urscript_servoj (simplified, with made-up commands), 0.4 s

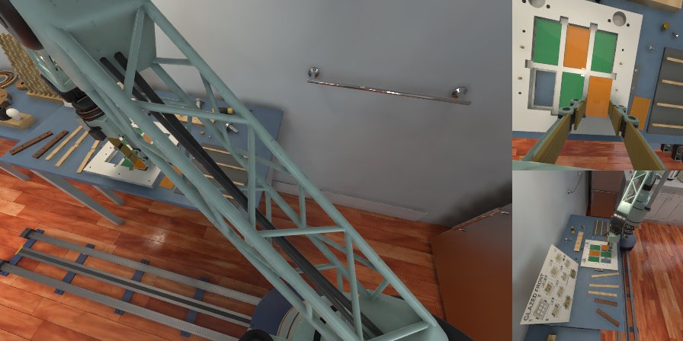R joints -64 55 77 -4 55 67, 438 806 912, 0 -12 -99, -1 -99 12, 55. Torso joints 163. Base. Camera 50 227 1581, 55 13 -82, 24 -97 0
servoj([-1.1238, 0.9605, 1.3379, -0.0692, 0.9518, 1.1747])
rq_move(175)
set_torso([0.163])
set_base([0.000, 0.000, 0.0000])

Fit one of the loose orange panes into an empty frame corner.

servoj([-1.1153, 0.9684, 1.3277, -0.0448, 0.9602, 1.1499])
rq_move(184)
